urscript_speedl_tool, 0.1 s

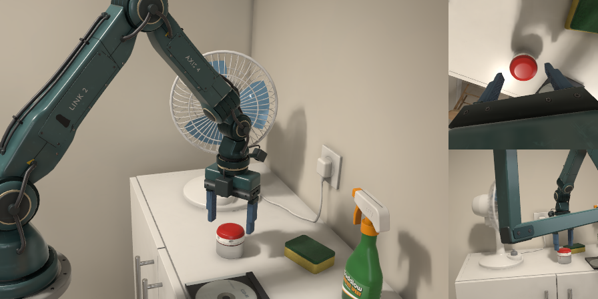R 28 549 988, 0 100 -1, 85 0 -52, 85. Camera 1426, 1 36 93, 100 -3 0

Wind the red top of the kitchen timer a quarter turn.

speedl(in_tool([-0.001, -0.001, 0.059, 0.00, 0.00, 0.00]), a=5)
rq_move(58)
